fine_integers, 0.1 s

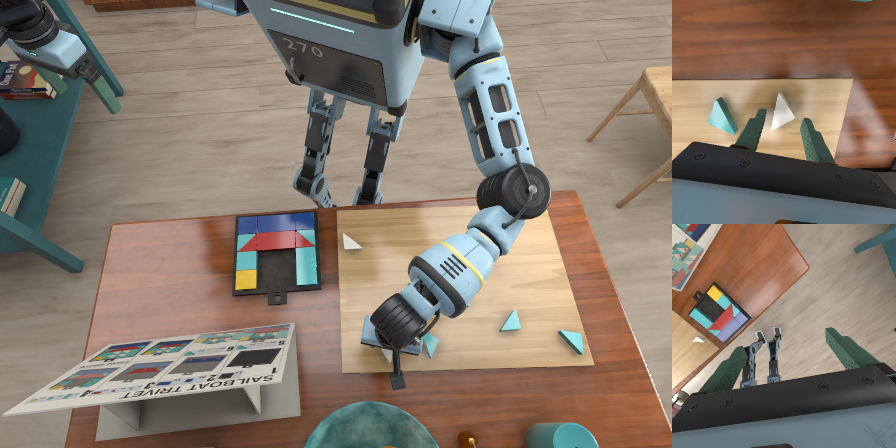R 461 -294 408, 0 0 -100, 0 -100 0, 110. L 572 345 47, 0 0 -100, 21 -98 0, 49. Camera 748 328 918, -40 -20 -89, -41 91 -2
46107,-29361,40793,-31403,-11,-12,11000,57208,34487,4745,-31202,-3253,-28,4875

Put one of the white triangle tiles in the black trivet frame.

46115,-29363,40778,-31404,2,-8,11000,57208,34485,3745,-31205,-3284,-29,4296
